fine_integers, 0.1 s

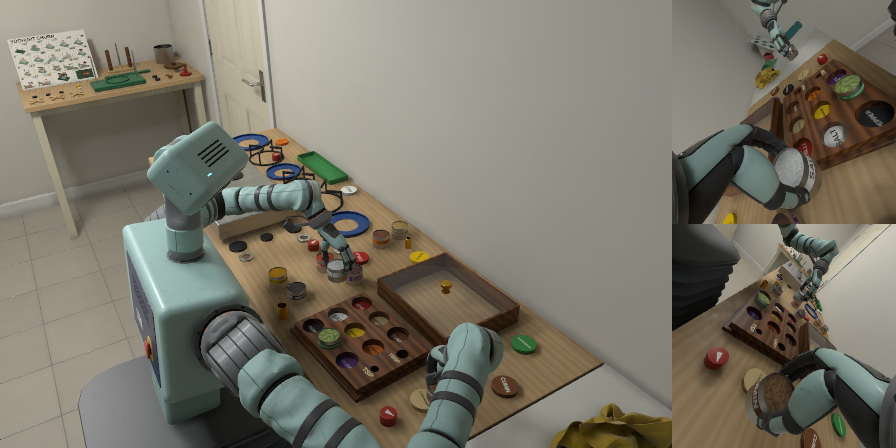R 418 -278 112, 0 0 -100, 26 97 0, 45, tips 13 9 105, 20 67 106, 6 67 105. L 433 181 116, 1 1 -100, -46 89 0, 45, tips 13 -11 105, 20 -69 105, 5 -69 105. Base. Camera -120 -917 969, 39 77 -51, 88 -47 -4
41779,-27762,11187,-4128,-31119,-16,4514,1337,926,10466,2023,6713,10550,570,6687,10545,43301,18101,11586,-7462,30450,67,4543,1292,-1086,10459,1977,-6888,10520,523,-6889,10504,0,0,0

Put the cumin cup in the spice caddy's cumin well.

41771,-27787,11202,-4128,-31121,-21,3021,1395,2928,10161,1902,5589,10416,551,5675,10331,40918,13660,11404,-5213,31006,7,3053,1388,-3031,10158,1883,-5925,10428,525,-5863,10312,4,-19,-1
